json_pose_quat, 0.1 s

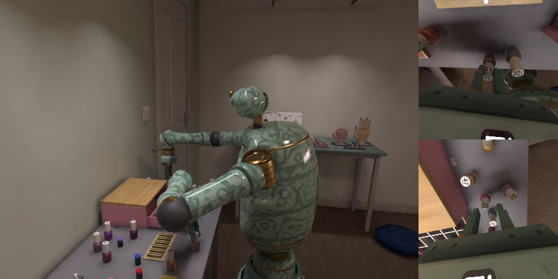R 568 -259 110, 1 0 -100, 0 -100 0, 38. L 310 199 64, -30 9 -95, -25 -97 -1, 20. Base. Camera 97 1113 661, 17 -96 -23, -98 -18 1
{"right": {"position": [0.568, -0.259, 0.110], "rotation": [0.002, -1.000, 0.001, -0.005], "gripper": 0.038}, "left": {"position": [0.310, 0.199, 0.064], "rotation": [0.024, -0.979, 0.123, 0.158], "gripper": 0.020}, "base": [0.000, 0.000, 0.000]}

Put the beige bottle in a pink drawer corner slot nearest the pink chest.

{"left": {"position": [0.310, 0.199, 0.073], "rotation": [0.023, -0.980, 0.123, 0.157], "gripper": 0.000}}
